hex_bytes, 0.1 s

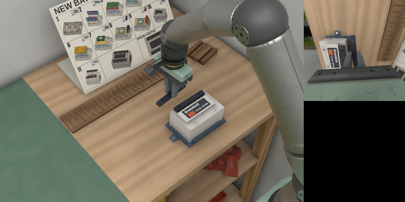R 58 952 873, -1 100 1, -71 -1 70, 15. Base. Camera 1065, 0 75 66, 100 0 0

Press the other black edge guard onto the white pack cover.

7BC6F27FE80080D843FFF800800800
